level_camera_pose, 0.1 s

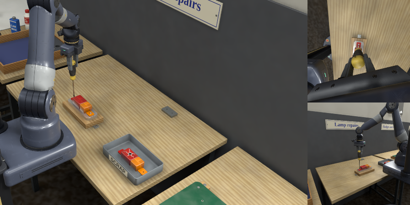R -312 898 1538, 0 100 0, 45 0 89, 32. Base. Camera 1136, 4 57 82, 100 -8 0
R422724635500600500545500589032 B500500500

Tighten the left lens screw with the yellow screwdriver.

R422724635500600500496500600022
